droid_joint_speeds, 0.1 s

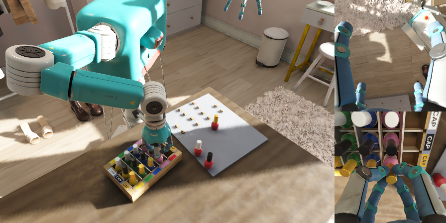R joints 91 110 -101 122 99 -70 7, 330 -483 89, 1 0 -100, 94 33 2, 10, tips 0 -10 123, 12 0 123, 0 13 123, -11 0 123. L joints 115 57 -82 87 -63 98 -35, 476 194 302, 0 0 -100, 0 -100 0, 126, tips 0 73 123, 73 0 123, 0 -73 123, -73 0 123. Torso joints 373. Base. Camera 518 -907 692, -25 69 -68, 94 33 -1

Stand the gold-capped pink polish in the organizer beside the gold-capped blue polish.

[-0.10, -0.04, -0.05, 0.00, -0.08, 0.14, 0.02, 1.00, 0.000, 0.000, 0.000, 0.000, 0.000, 0.000, 0.000, 0.000, 0.000, 0.000, 0.000, 0.000, 0.00, 0.00, 0.00, 0.00, 0.00, 0.00, 0.00, 0.00, 0.000, 0.000, 0.000, 0.000, 0.000, 0.000, 0.000, 0.000, 0.000, 0.000, 0.000, 0.000, 0.000, 0.000, 0.000, 0.00]
